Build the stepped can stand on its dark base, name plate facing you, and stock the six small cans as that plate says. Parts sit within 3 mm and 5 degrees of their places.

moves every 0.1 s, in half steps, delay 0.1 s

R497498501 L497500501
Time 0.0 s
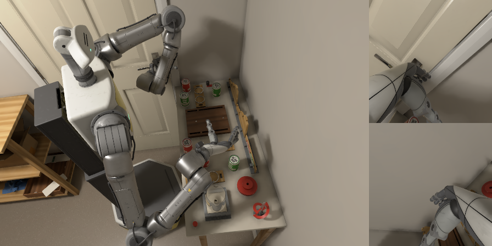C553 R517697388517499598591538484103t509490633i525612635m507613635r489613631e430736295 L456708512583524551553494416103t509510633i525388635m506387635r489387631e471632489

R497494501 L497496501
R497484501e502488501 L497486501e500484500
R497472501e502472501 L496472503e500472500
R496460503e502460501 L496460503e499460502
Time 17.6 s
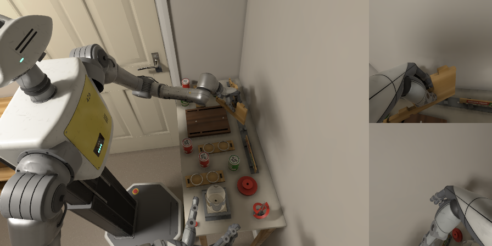C553 R501659290554499584578538450103t509490633i525612635m507613635r489613631e385698237 L537731437520594473419500442003t517458635i526438636m507438634r489428631e424703460

L461516492502460501500
L462516490502462501500
L464516491502462501500
L464516491502460501500
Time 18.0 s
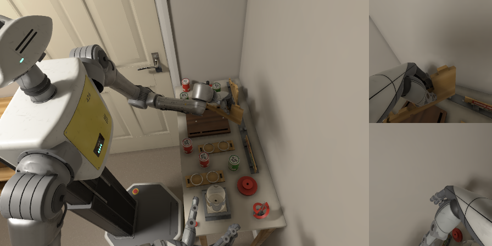C553 R501659290554499584578538450103t509490633i525612635m507613635r489613631e385698237 L530734436526594480438501421003t517458635i526438636m507438634r489428631e419710449

L463518493502460501500
L464518491502460501500e492516448
L464520491501460503500
L464520491501460503500
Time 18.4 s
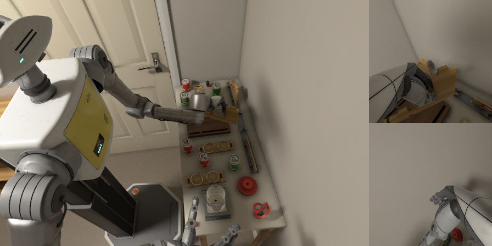C553 R501659289554499584578538450103t509490633i525612635m507613635r489613631e385698237 L523738435531595490464502407003t517458635i526438636m507438634r489428631e416714438

L465522492501462503500e502506471
L465524492502462501500e504502484
L469526494502464501500e503504474
L472530493499470502500
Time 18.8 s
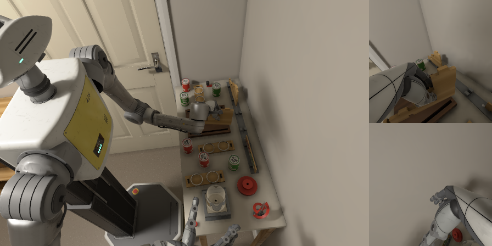C553 R501659289554499584578538450103t509490633i525612635m507613635r489613631e385698238 L516742434532595499492502400003t517458635i526438636m507438634r489428631e415715431

L481530497499482502500
L493526501
L497518501
L499510502
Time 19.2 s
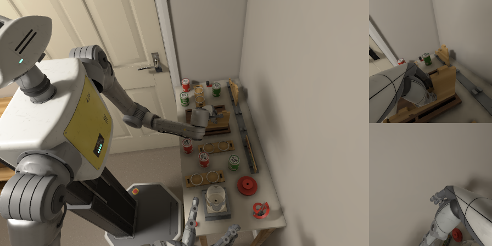C553 R501659289554499584578538450103t509490633i525612635m507613635r489613631e385698238 L513748433531595503503502400003t517458635i526438636m507438634r489428631e414716426

hold
hold
L497498501
hold
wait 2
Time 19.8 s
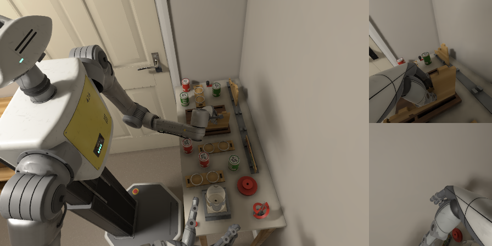C553 R501659289554499584578538450103t509490633i525612635m507613635r489613631e385698238 L513749433531595502503502400003t517458635i526438636m507438634r489428631e414716426

hold
L498498504
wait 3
L496510498497500496500
L493520496494500494500
